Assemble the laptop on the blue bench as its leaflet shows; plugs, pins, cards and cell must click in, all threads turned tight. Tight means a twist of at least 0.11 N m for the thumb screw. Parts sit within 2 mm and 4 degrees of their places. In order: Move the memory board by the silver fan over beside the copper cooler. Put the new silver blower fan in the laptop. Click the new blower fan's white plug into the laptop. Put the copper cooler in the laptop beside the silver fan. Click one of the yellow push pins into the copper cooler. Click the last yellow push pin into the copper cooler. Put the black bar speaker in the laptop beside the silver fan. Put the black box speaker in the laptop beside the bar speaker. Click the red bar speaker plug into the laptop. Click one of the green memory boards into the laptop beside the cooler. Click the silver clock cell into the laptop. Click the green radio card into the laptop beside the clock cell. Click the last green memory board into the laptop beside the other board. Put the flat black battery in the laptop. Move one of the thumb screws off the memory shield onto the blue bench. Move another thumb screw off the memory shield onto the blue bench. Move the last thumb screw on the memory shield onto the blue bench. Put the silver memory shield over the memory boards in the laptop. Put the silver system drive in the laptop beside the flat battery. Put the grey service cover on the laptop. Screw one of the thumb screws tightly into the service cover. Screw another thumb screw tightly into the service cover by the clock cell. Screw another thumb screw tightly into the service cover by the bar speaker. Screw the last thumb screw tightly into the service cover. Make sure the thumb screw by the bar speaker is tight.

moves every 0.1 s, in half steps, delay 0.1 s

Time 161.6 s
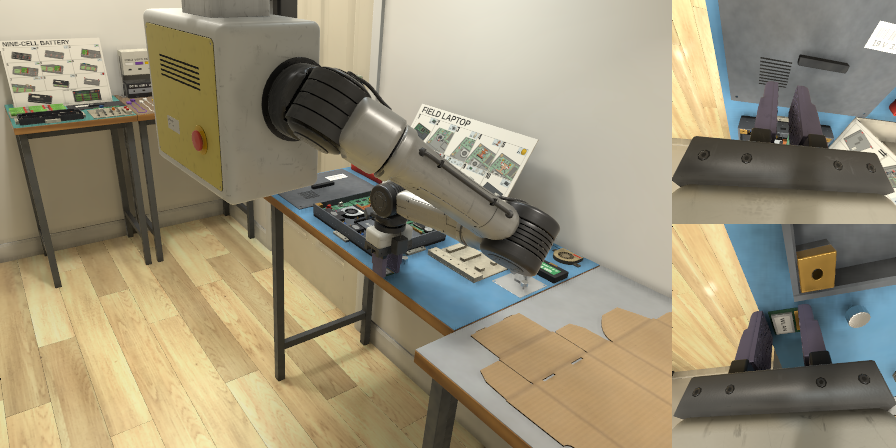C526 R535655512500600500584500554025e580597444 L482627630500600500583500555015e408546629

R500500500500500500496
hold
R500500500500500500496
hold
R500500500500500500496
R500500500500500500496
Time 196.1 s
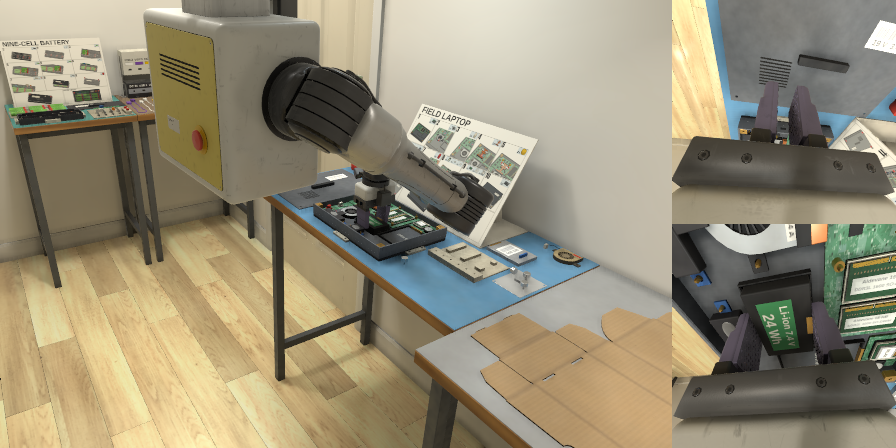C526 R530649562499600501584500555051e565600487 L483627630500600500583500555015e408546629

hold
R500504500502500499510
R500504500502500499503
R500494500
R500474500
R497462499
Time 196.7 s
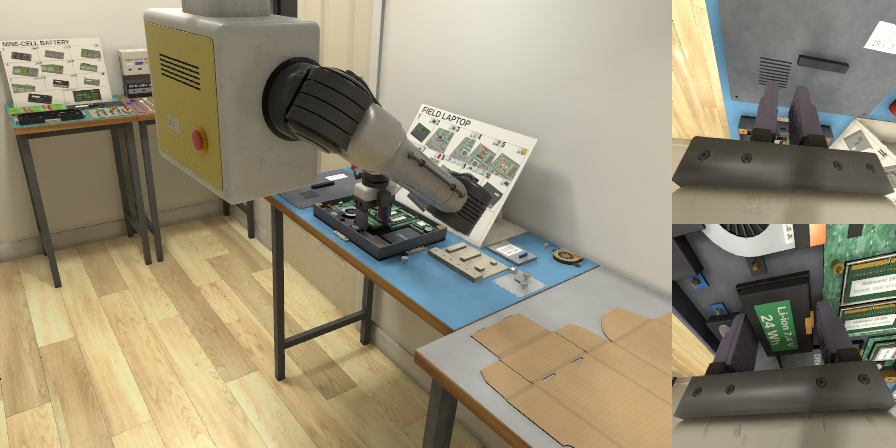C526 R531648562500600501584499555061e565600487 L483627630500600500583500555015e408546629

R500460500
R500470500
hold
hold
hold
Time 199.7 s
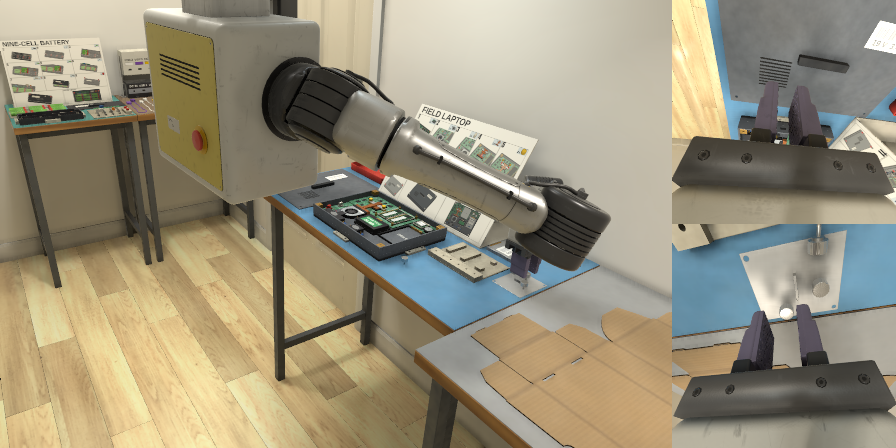C526 R609645498500600500584500555026e585580422 L483627630500600500583500555015e408546629

R506530492
R501524497
R500520500
R501516502
hold
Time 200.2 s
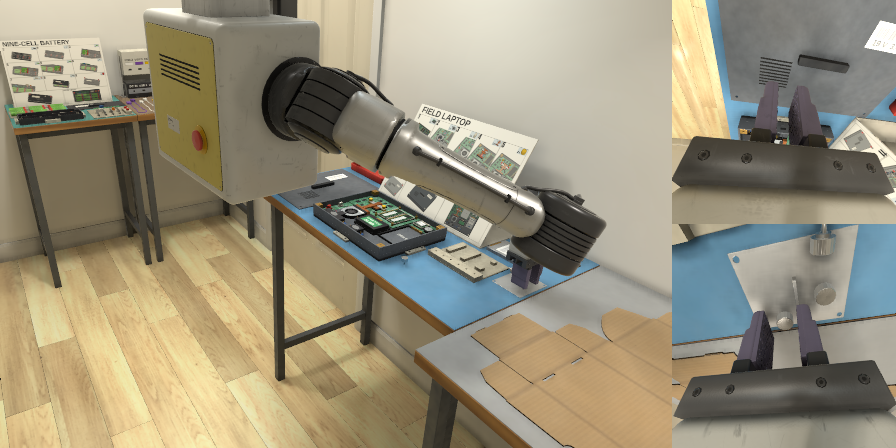C526 R610651497500600500584500555026e584583422 L482627630500600500583500555015e408546629

R500502500
R500500500500500500474
hold
R500500500
hold
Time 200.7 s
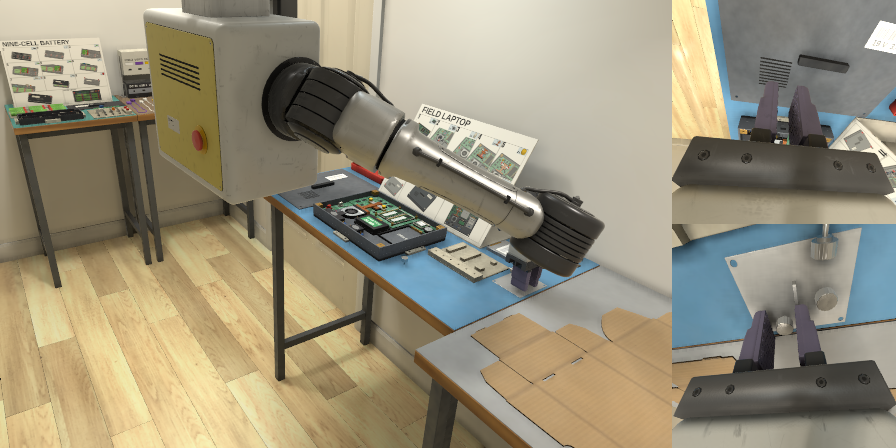C526 R610652497500600500584500555019e584583423 L482627630500600500583500555015e408546629

hold
hold
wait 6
R500498500500502500500
R497484499500512500500
R495470498500526500500e506484492
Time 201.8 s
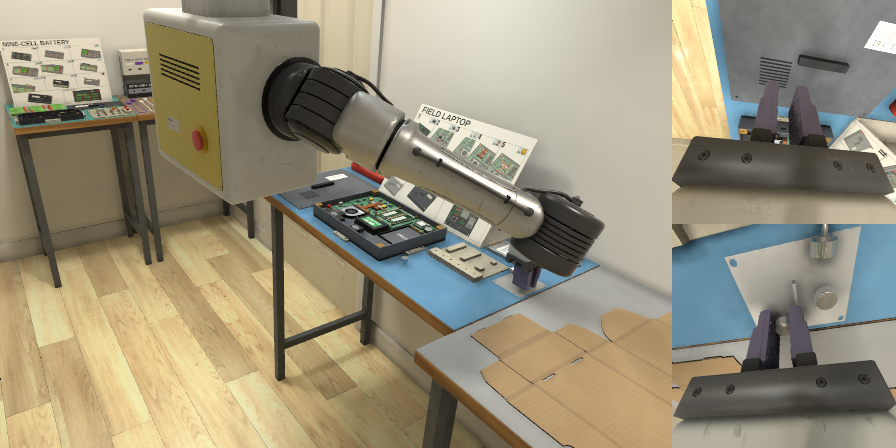C526 R610652497500600500584500554014e584583423 L482627630500600500583500555015e408546629

R492472496500548500500
R489482493498568501500
R485492493498576501500
R485496493500578500500
R487498492500580500500
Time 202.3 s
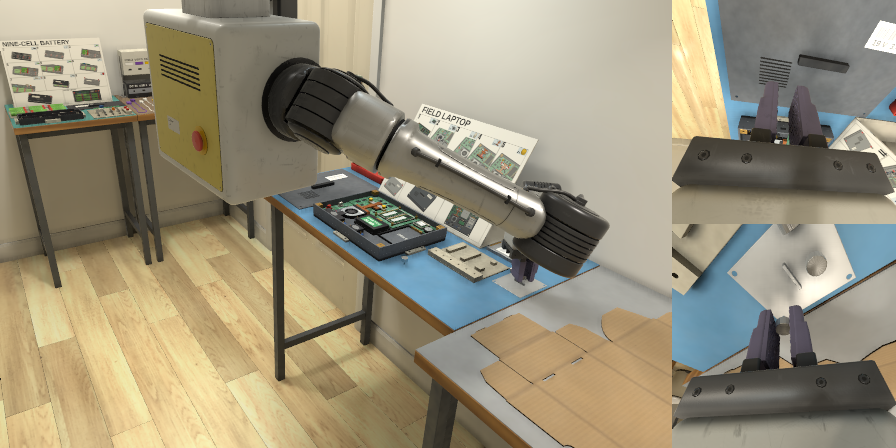C526 R607647496500600500600500503014e584582420 L482627630500600500583500555015e408546629

R487500492501580502500
R487500492500580500500
R485500493500580500500e494504489
R485500493500578500500e494502489
R487500492500578500500e494506489
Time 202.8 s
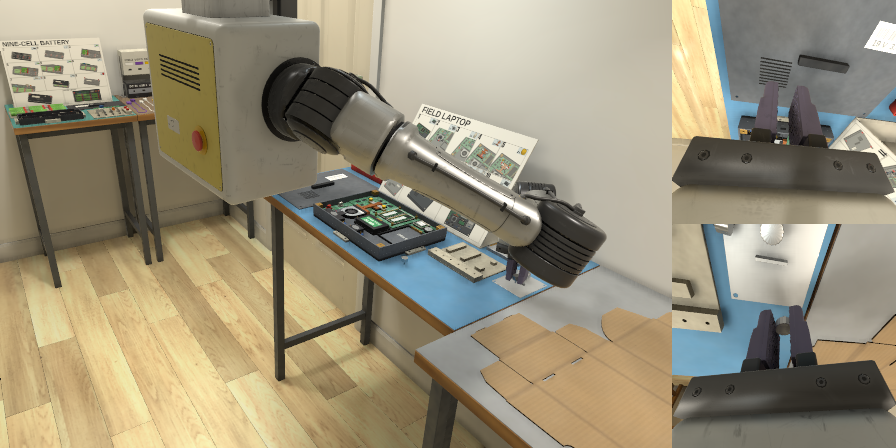C526 R603646494500600500576500435014e582584417 L482627630500600500583500555015e408546629

R487500492500580500500e492508488
R487500492500580500500e492508488
R485500493500580500500
R485500493500580500500
R487500492500578500500
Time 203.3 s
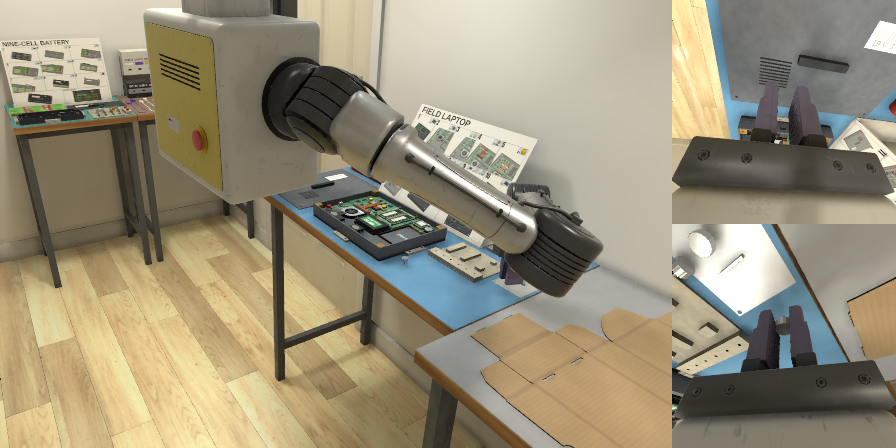C526 R599646491500600500512500401014e580586414 L483627630500600500583500555015e408546629

R487500492500580500500
R487500494500580500500
R485502495500580500500
R485502495500576500500e492506490
R487502494500570500500
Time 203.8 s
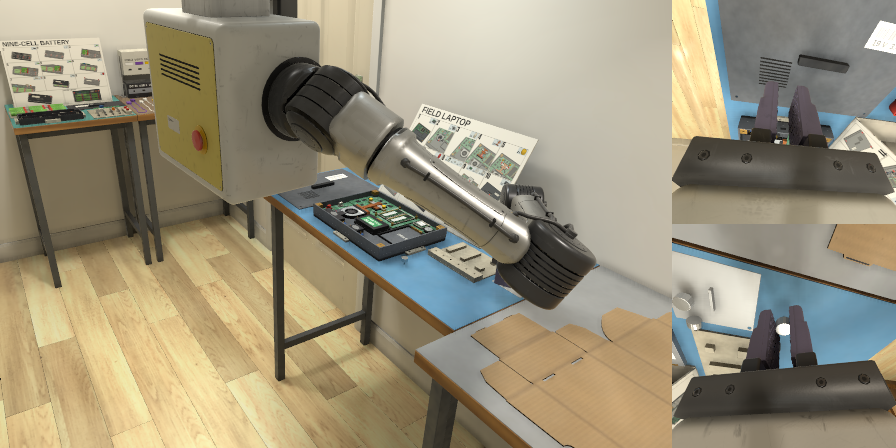C526 R596647490500600500443500418014e577589411 L483627630500600500583500555015e408546629

R492504494500554500500
R492508496500538500500
R497506497500520500500
hold
hold
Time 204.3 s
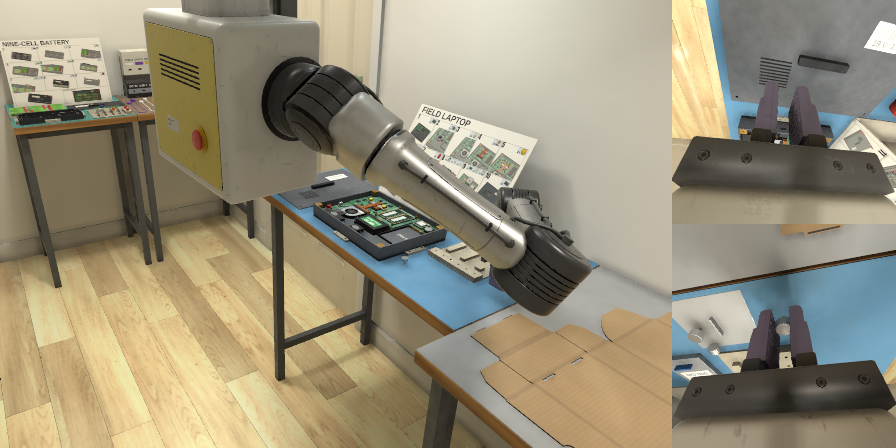C526 R594648488500600500417500444014e575591410 L482627630500600500583500555015e408546629

R500500500500500500500
hold
R500512500499500498500
R500522500497502499500
R498520501497502499500
R499514503
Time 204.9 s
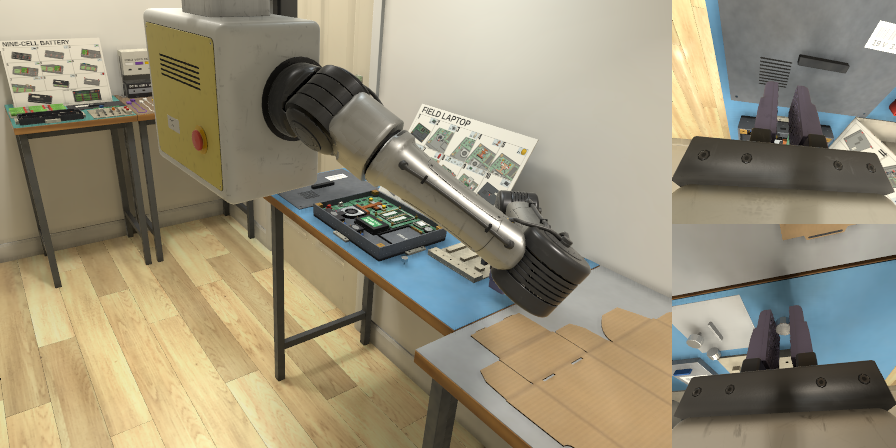C526 R594650488500600499416500445014e575592410 L483627630500600500583500555015e408546629

R502510499
R502508499
hold
hold
hold
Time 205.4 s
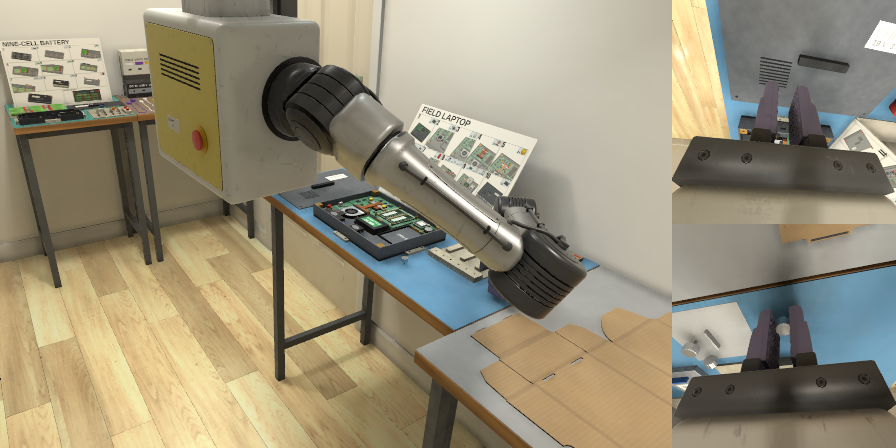C526 R594653488501600498416500445014e575593411 L483627630500600500583500555015e408546629

hold
R500500500500500500510
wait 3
R500498500
R500484500
R500468500
